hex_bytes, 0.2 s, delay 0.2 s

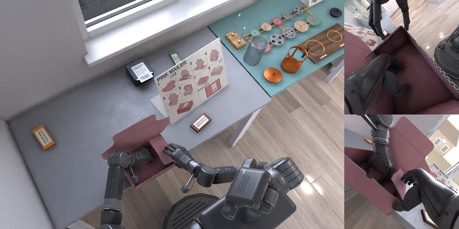R 58 1340 439, -34 87 35, -64 -49 60, 73, tips 14 2 124, 20 91 125, 4 89 125, -12 90 121, -27 90 109. L -74 1411 428, 0 100 1, -84 1 -55, 51, tips 15 -13 124, 21 -80 125, 4 -79 125, -13 -80 121, -27 -82 109. Base. Camera 1428, 4 89 45, 100 -5 0

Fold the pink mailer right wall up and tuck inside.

8047FA80582A8487806AA8008008008067F08068008008008008008008008008008008008008008008007E18008008008008008008047F17FA800800800800800800800800800
